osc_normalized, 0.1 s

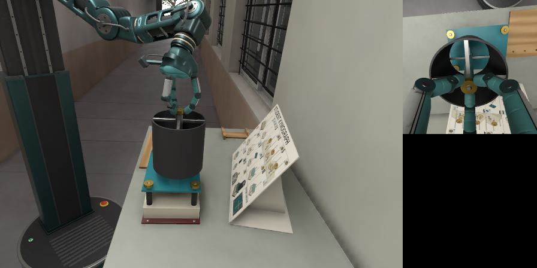R 611 140 337, 0 0 -100, -21 98 0, 22, tips 0 -18 151, 14 8 152, -20 12 153. Base. Camera 1103 -308 586, -60 67 -44, 73 69 6

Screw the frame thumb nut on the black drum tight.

[0.003, 0.000, -0.001, 0.000, 0.000, 0.153, 0.70, 0.000, -0.011, 0.000, 0.000, 0.000, 0.000, 0.000, 0.000, 0.000, 0.000, 0.000, 0.000]
